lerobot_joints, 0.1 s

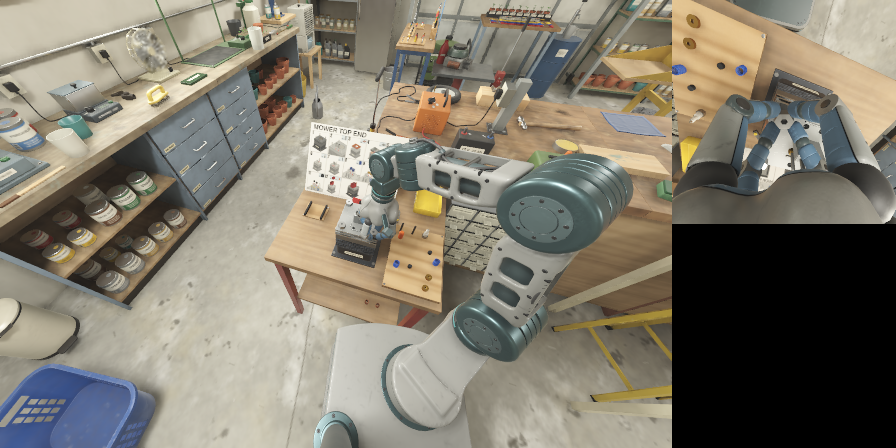R joints 44 -88 10 110 0 60 -14, 431 122 175, 0 0 -100, 54 84 0, 21, tips 0 -20 158, 20 0 157, 0 21 158, -21 0 157. Torso joints 580. Base. Camera 13 175 748, 60 10 -80, 16 -99 0
{"j1.pos": 44.3, "j2.pos": -87.7, "j3.pos": 10.0, "j4.pos": 109.9, "j5.pos": 0.1, "j6.pos": 60.1, "j7.pos": -13.7, "grip.pos": 13, "thumb_x.pos": 0.0, "thumb_y.pos": -19.5, "thumb_z.pos": 157.6, "index_x.pos": 19.8, "index_y.pos": 0.0, "index_z.pos": 157.4, "middle_x.pos": 0.0, "middle_y.pos": 20.6, "middle_z.pos": 157.8, "ring_x.pos": -20.5, "ring_y.pos": 0.0, "ring_z.pos": 157.3, "t1.pos": 580.3, "forward.pos": 0.0, "left.pos": 0.0, "turn_left.pos": 0.0}

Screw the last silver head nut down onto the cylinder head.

{"j1.pos": 44.3, "j2.pos": -87.7, "j3.pos": 10.1, "j4.pos": 110.1, "j5.pos": 0.0, "j6.pos": 59.9, "j7.pos": -13.7, "grip.pos": 17, "thumb_x.pos": 0.0, "thumb_y.pos": -22.3, "thumb_z.pos": 157.5, "index_x.pos": 22.5, "index_y.pos": 0.0, "index_z.pos": 157.2, "middle_x.pos": 0.0, "middle_y.pos": 24.0, "middle_z.pos": 157.6, "ring_x.pos": -22.6, "ring_y.pos": 0.0, "ring_z.pos": 157.1, "t1.pos": 580.1, "forward.pos": 0.1, "left.pos": 0.0, "turn_left.pos": 0.0}
